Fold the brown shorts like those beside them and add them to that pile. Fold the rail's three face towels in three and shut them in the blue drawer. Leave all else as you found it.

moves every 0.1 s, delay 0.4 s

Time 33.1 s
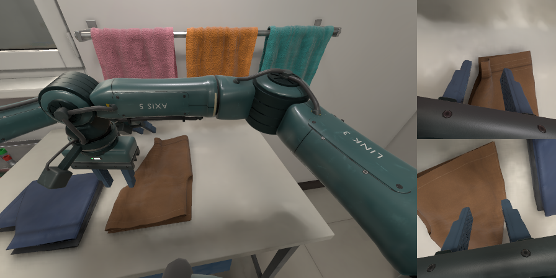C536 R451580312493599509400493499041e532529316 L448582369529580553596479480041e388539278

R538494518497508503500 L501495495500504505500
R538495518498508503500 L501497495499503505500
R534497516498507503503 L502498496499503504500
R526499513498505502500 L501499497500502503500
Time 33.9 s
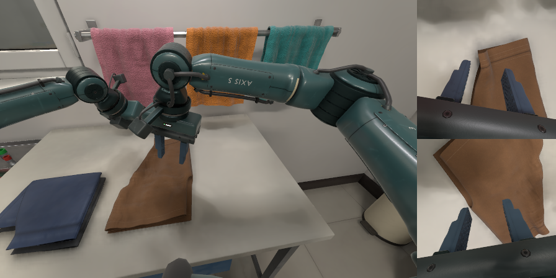C536 R479573326484599505404483524047e564531320 L449577365523583550595492471044e388535279

hold
hold
B501504500
B503512500
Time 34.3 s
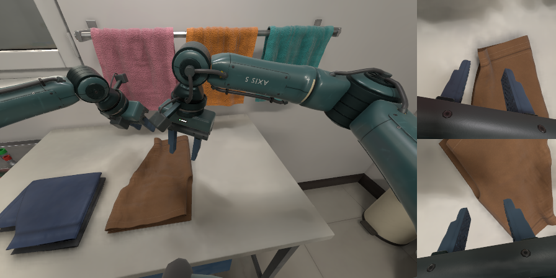C536 R483573328483599504405483525047e566532320 L449577365522584550595493470044e389535279

B506520500
B508527501
B509530501
B510532500
B510531500
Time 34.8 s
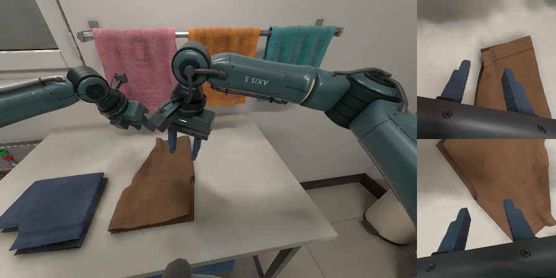C536 R483573328483599505405483525047e567532320 L449577365522584550595493470044e389535279

B509528500
B506522501
B504515500
B502507500
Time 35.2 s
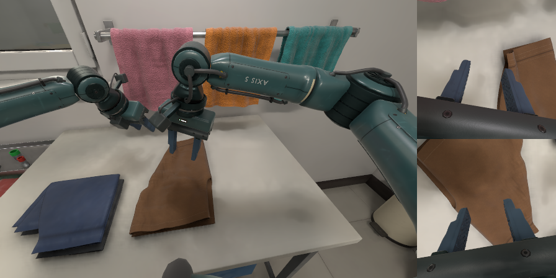C536 R483573328484599505405483525047e566532320 L449577365522584550595493470044e389535279

hold
hold
hold
hold
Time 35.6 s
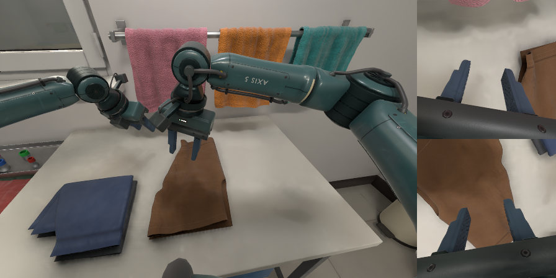C536 R483573328484599505405483525047e567532320 L449577365522584550595493470044e389535279

R505500505498503500500 L505500500500503500500
R510501510496507500500 L510500501500507501500
R514502516494512500500 L516501501500511502500
R517503520493514500500 L519502501500514502500
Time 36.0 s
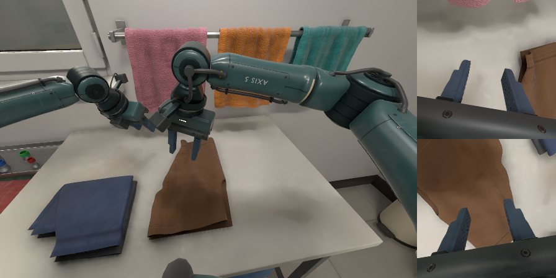C536 R483573328484599505405483525047e566532320 L449577365522584550595493470044e389535279

R518504522492515500500 L521502501500515502500
R517505522492515500500 L520502502500515502500
R515506522492516500500 L519503501500515502500
R514506522492516500500 L518504501500515502500
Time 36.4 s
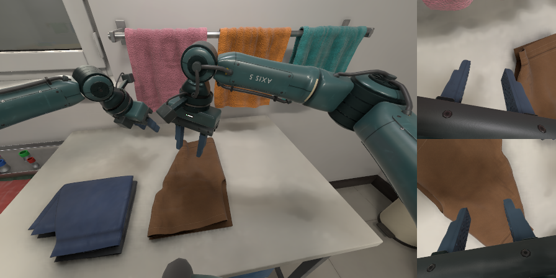C536 R487574333484599500409485538047e569533319 L454577365526584547591494459044e390535280

R513507521493515500500 L518504501500515503500
R512507522493515500500 L518505501500516503500
R510507522492515501500 L517505502500515502500
R508507522492516501500 L516506502500515502500
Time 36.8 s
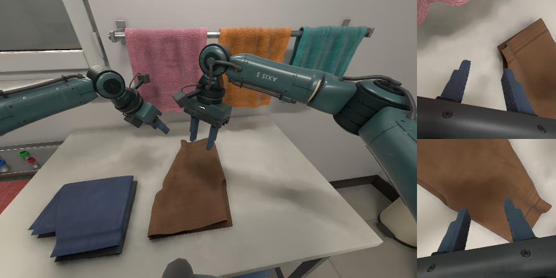C536 R494576342483598492420491559047e572535319 L462578366534585541580497440044e395537284

R507508522495516503500 L516506502500515502500
R506509522497515505500 L515507502499516502500e517503510
R505511524498516506500 L514509503499516501500e519503511
R504512524498516506500 L514510505499516501500
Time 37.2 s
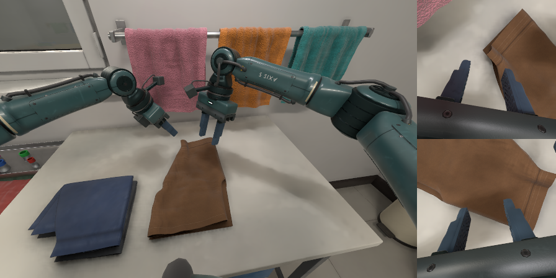C536 R499579352480597485435498576047e572537319 L469580366539586532565500424044e400539289

R503513524497516507500 L512512506499515502500
R502512524497516507500 L512512507500515502500
R501513522498514506500 L511513506500514501500
R500512519499512505500 L509512505499513501500
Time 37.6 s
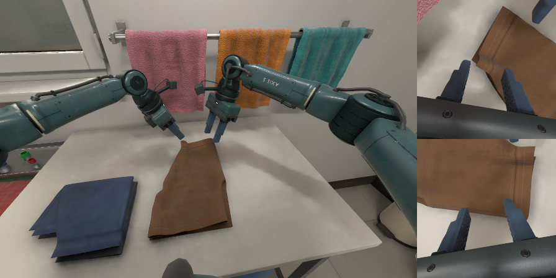C536 R501584363469594486457499590047e573542319 L476584368543588520543500410044e410541294

R500509515499509504500 L506508504500510501500
R500506510499507502500 L504506503500506501500
R500504505 L502503502500503500500
L501501501500501500500
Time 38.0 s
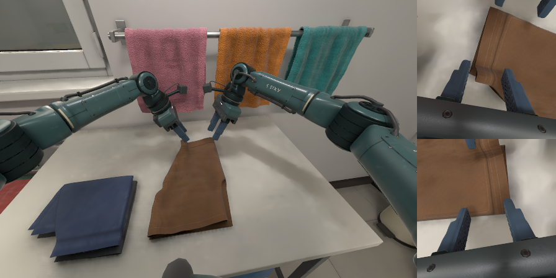C536 R502588371459591490475499597047e573545319 L481589370545589512525500403044e417544297

R500500500
hold
L500500500500500500503
R498501501499500500500 L501501500
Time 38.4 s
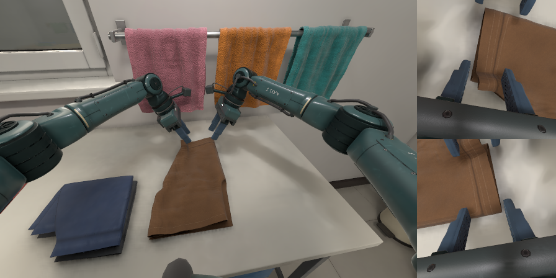C536 R502591375456589492483500599047e572547319 L482591371545589507517500401044e424545299

R496503501 L502503501499500500500
R495504501499500500500 L502504501
R497505501499500500500 L502504501498500500500
R497505500498500500500 L502504501
R497505500498500500500 L503505501498500500500
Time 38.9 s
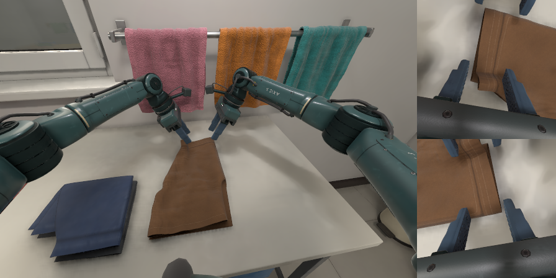C536 R501591375456589492483501599047e571547320 L482591371545589507517500401047e425545300

R497505501498500500500 L502505501
R496505501 L502505500499499500500
R497505500499500500500 L502505500
R499506500 L501506500499500500500
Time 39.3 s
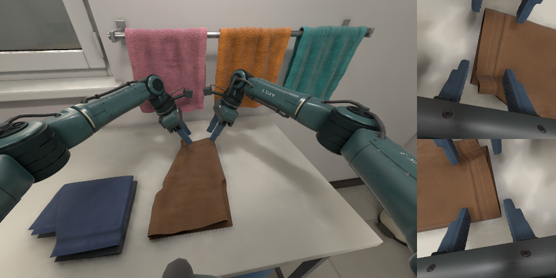C536 R500593375456589490483502598047e569548320 L483593372545589505517498401047e427546300

R500506500 L501506500
R499506500 L501506500
R499505500 L500505501
R499506500 L500505501
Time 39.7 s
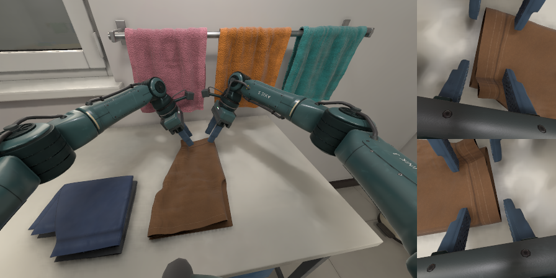C536 R499595375456589488483505598047e566549320 L484595372545589504518496402047e429547301

R499506500 L501505500
R499506500 L501505500
R500506500 L500506500
R500506500499500500500 L500506500
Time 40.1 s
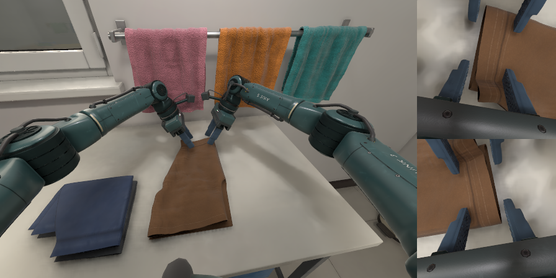C536 R498597375456589488483505598047e566550320 L484597372545589504517495402047e430548301

R500505500 L500505500
hold
hold
hold
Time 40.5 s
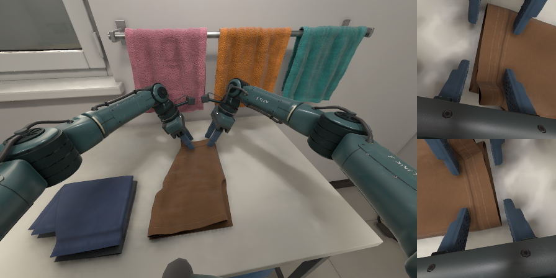C536 R498600375456589488483504598047e566551320 L485599372545589504517495402047e430549301

hold
R499502500 L501501500
R499503499 L501502500
R498504499 L501503500
R499503500 L502503500
R498503500 L502503500
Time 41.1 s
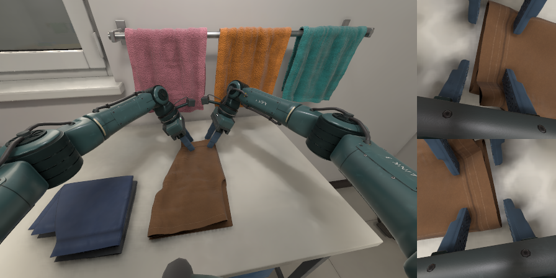C536 R498601375456589487483505598047e565552320 L485601372545589504517495402047e430550301

R498504500 L501503500
hold
L501504500
hold
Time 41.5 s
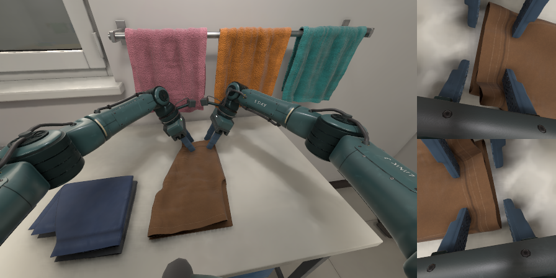C536 R497602375456589487483505598047e564552320 L485601372545589504517495402047e431550301

R499504500
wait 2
R500504500500500500496 L501503500500500500496
R500504499 L501504499
R500504498501500500491 L501504498500500500491
R500504498 L500504498
R500504498500501500493 L500504499500500500494
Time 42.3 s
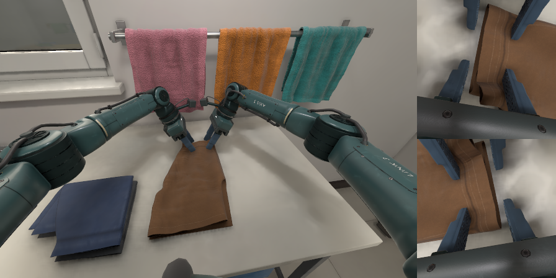C536 R497602375456589487483506598047e564552320 L485601372545589504517495402047e431551301

R500504498 L500504498
R501504498500500500494 L500504498500500500493
R500505498 L500504498
R501505498500500500494 L500505498500500501493
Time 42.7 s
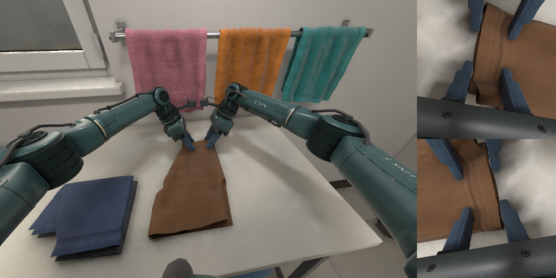C536 R497602374456589488482505598037e565553320 L486601372545589504517495402038e430551301

R501505498 L500505498
R501505498500500499493 L500505498500500500493
R501505498500500499500 L500505497
R501505498500500499493 L500505497499500500493
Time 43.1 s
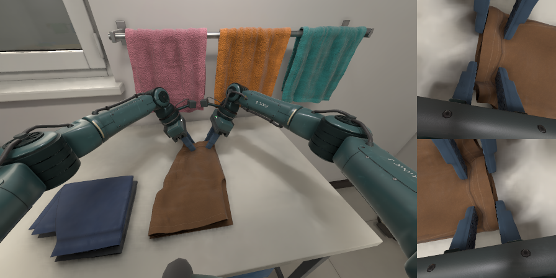C536 R497602373455589487483505598027e567553320 L486601371546589504517495402027e429551300

R501505497 L500505496
R502506497500500499493 L500505496499500501493
R502506497 L500505497
R502506497500500499494 L500505497499500501494
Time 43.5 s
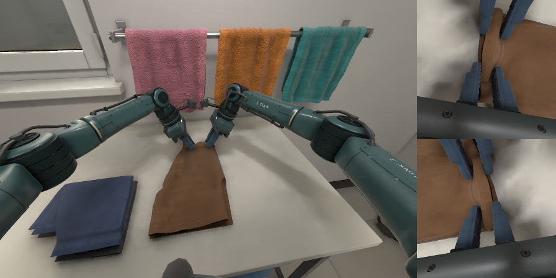C536 R497602373455589488483505598017e568553320 L486601370546589504517496402017e427551300

R502506497499500499494 L500506496499500500494
R502506497499500499494 L500505497499500500494
hold
hold
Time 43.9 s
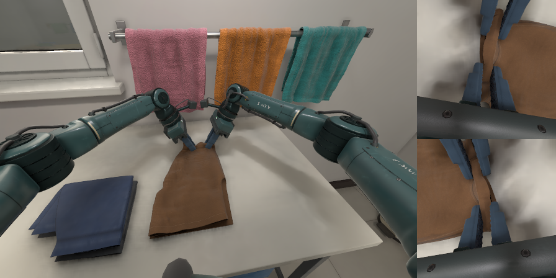C536 R497602372455589488483504598012e569553320 L486601369546589504517496402012e426551300

L499505499500500501500
hold
hold
hold
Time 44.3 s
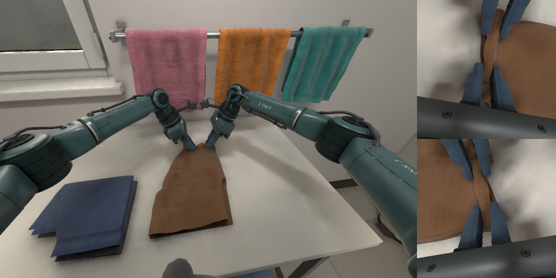C536 R497602371455589488482505598012e570553319 L486601368546589504518495402012e425551300

R501498498 L499499499
R501490497500501499500 L499491498
R501480496501501499500 L500481496500501501500
R501471494 L500472495
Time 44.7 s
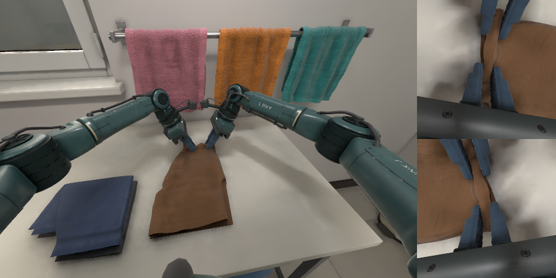C536 R497602371455589488483505598012e570553319 L486601368546589504518496402012e425551300

R501468492502500500500 L501468493501500500500
R501469491 L502469492501500500500
R502470489501500500500 L502470490
R502469488501500500500 L502469488501500500500e490482497
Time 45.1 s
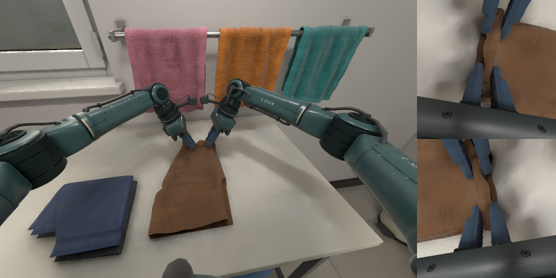C536 R498596369456589489483504599011e572551319 L487595366545589504517496402012e424549299

R502470486501500500500 L502470486502500500500
R502470485501500500500 L503470486
R502472485 L503472485
R502473485 L503473485500500500500
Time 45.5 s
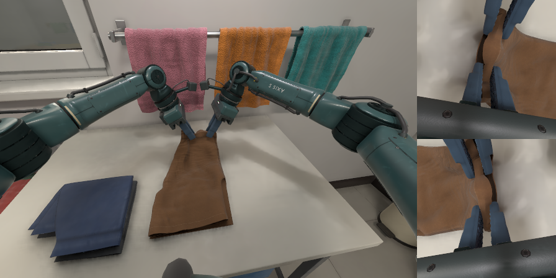C536 R499582364456589491484502599011e577544318 L487581362545589505517497402012e419542298

R502473483501499500500 L503473483
R503474482 L503473482
R503475480 L503474481e492484494
R503476480 L503476480500501500500
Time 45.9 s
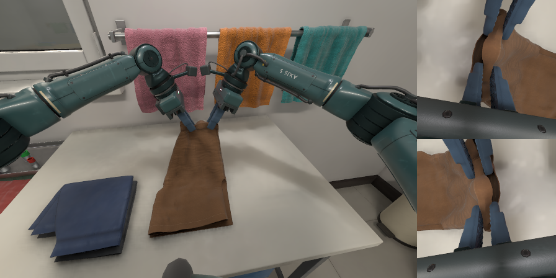C536 R499571359456589492484501599011e580540317 L488570357544589507517499401012e416537297

R503477480 L503478481
R502481482 L503481482
R501487487 L502486486500500500500
R501491490 L501490490
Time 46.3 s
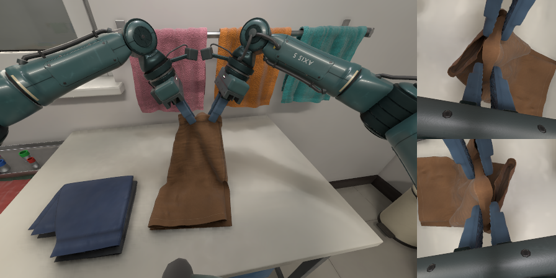C536 R500560351456589493483500599011e584535316 L490559349544589507517499401012e413531295

R501495495
hold
hold
L500500500
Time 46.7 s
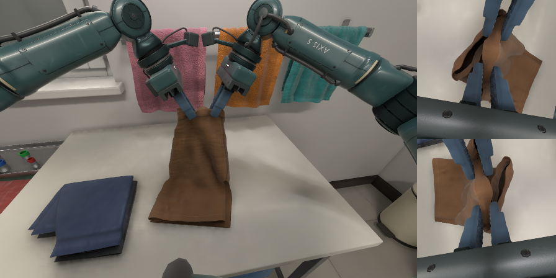C536 R501553345456589492483500599011e586532314 L491552342544589507517499401012e411527293

hold
hold
hold
hold
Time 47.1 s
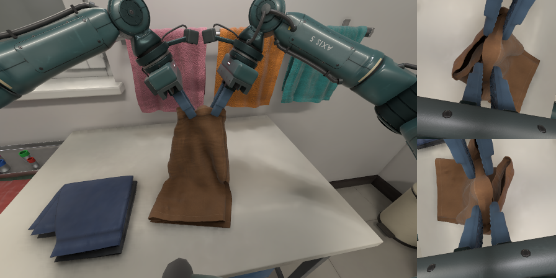C536 R502552344456589492483500599011e587531314 L491551342544589507517499401012e410527293

hold
hold
hold
hold
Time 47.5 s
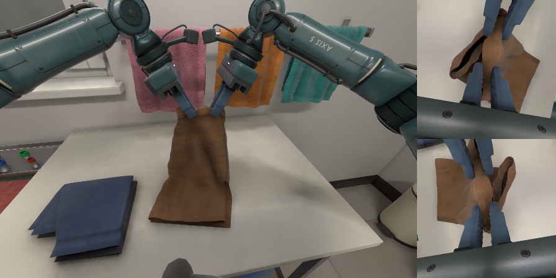C536 R502552344456589492483500599011e587531314 L491551342544589507517499401012e410527293

R503505500500502500500 L503505502500502500500
R506511500500504500500 L506511505500504500500
R509516500500506501500 L509517505501506500500
R510518498500508501500 L510518504501507500500
R508517495501508500500 L508517501502507500500
R506515493502507500500 L505515498502506500500
R504513488503506500500e515502491 L504513491503506500500
R504511484503505500500e516501490 L504511486504505500500
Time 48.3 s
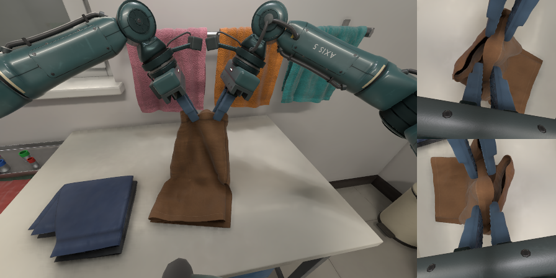C536 R504556344455589495488500599011e590534313 L493555343545589505511499401012e412529294

R504508482504504500500e513500491 L504509482504505500500
R504507483503504500500 L503506481503504500500
R503505486502503500500 L503504483502503500500e492499496
R502502489501502500500 L502502487501502500500
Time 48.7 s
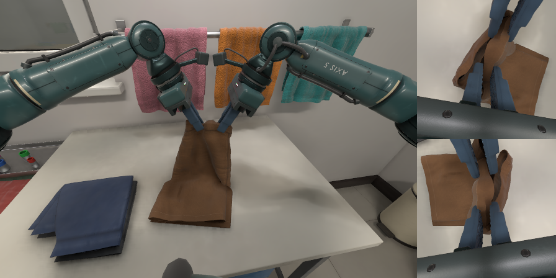C536 R506563340454589502499498600011e597536309 L496562342545589503502503400012e413533295

R501500494 L501501493
hold
hold
hold
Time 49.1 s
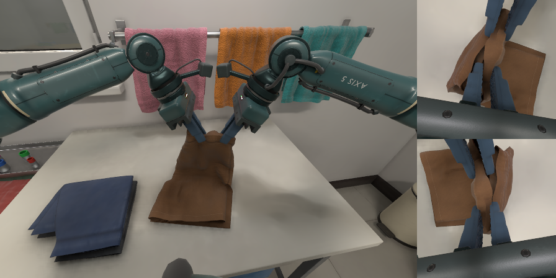C536 R508565334454589508504493600011e602536306 L497565334545589505496508400012e409534293

R500500501 L501500501 B499500500
R500500503 L501500503 B497500500
R501500505 L501500505 B496501500
R501500506 L500499507 B494502500
R501500508 L500500509 B492503500
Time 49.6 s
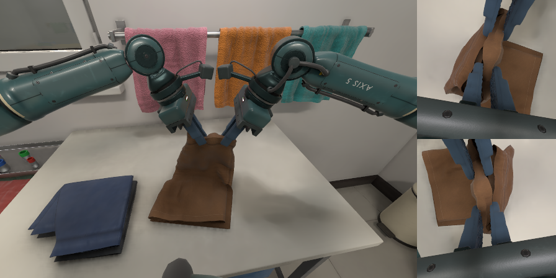C536 R508565332454589509505493600011e603536305 L497565333545589505495508400012e409534293

R501500510 L501500510 B490503500
R501500512 L502500511 B488503500
R502500514 L502500513 B487503500
R502499514 L502500514 B486503500
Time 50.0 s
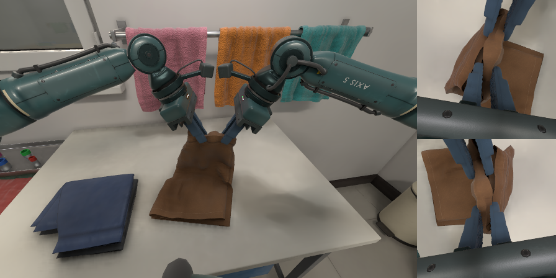C536 R509565334455589509505493600011e603537306 L498565335545589504495507400012e410534294

R502499515 L502500516 B486504500
R502500516 L502500517 B485504501
R502500517 L501500517 B484504501
R502500517 L501500517 B484504500
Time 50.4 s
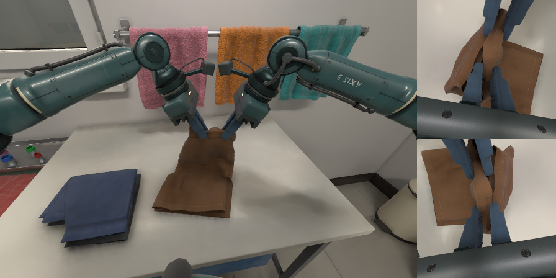C536 R509565341455589509505493600011e601537307 L498565341545589504495507400012e414534296

R502500517 L502500516 B484505500
R501500517 L502500516 B484505500
R501500516 L502500516 B485504500
R502499514 L502500515 B486504500
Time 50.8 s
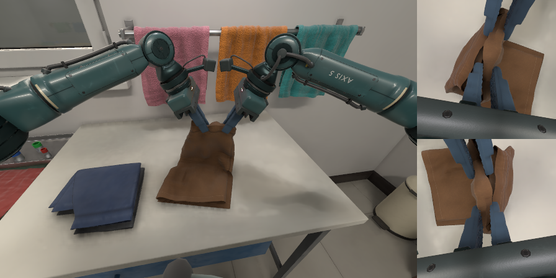C536 R510565347455589509505493600011e600537309 L499565347545589504495508400012e417534298

R502500514 L502500514 B487503500
R501500513 L501500513 B488503500
R502500511 L501500511e510496502 B489503500
R502500509 L501500510e507496500 B490503501
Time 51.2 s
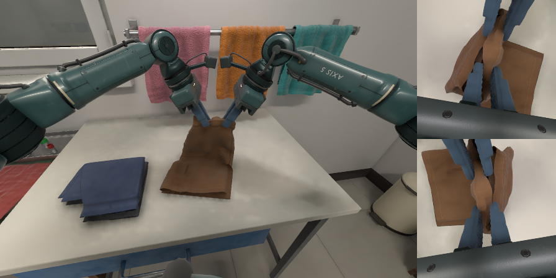C536 R511565354455589509505493600011e597538310 L500565354545589505495508400012e423534300

R501500507 L501500508 B492502501
R500500506 L501500506 B495501500
R500501504 B497501499
R500500502 L500500502
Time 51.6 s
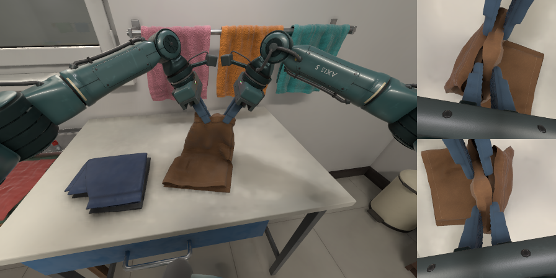C536 R511566359455589509505493600011e594538311 L500565360545589505495508400012e429533300

hold
hold
hold
R500500500
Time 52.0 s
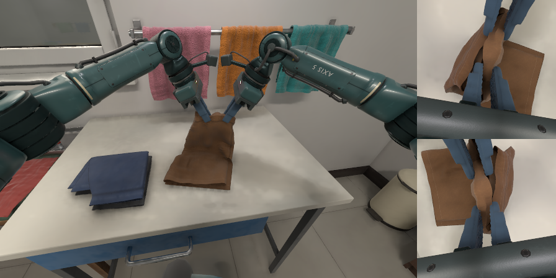C536 R511566361455589509505493600011e594538311 L500566361545589505495508400012e430533300

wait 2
R500500494501500500500 L500500495501500500500
R500501488503500500500 L500501489503500500500
R501502483504500500500 L500502482504500500500
R501504479505500499500 L500504478504500499500
R500505478505500499500 L500505477505500499500
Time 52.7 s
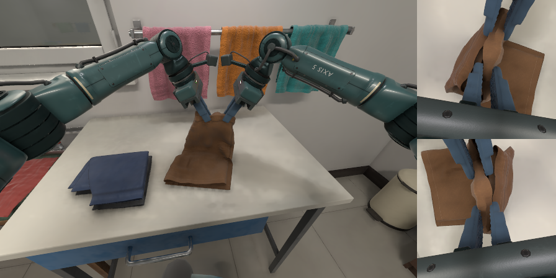C536 R511566361455589509505492600011e594538311 L500565361545589505495508400012e430534300

R500506478505500499500 L500506478505501499500
R500507479505500500500 L500506479505501500500
R500508479505500500500 L500508479505500500500e480501492
R499509480505500499500 L499509479506500500500e481500492
